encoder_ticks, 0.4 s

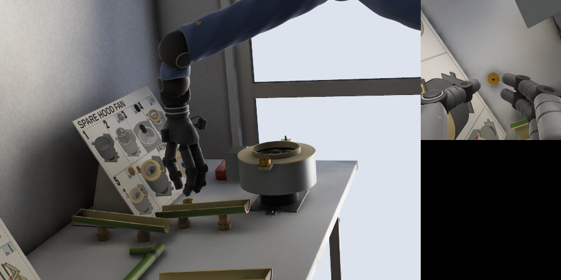R joints 114 19 -130 74 -66 30 -12, 944 -189 858, 0 0 -100, -91 42 0, 36, tips 0 -30 176, 15 28 178, -15 29 178. Torso joints 540. Base. Camera 38 1237 1412, 48 -84 -26, -87 -48 -9
3345,2269,569,2890,1301,2385,1911,36,0,-30,176,15,28,178,-15,29,178,540,0,0,2048

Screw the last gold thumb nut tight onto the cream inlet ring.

3308,2281,611,2885,1276,2345,1925,28,0,-24,175,15,24,177,-15,25,177,541,0,0,2048
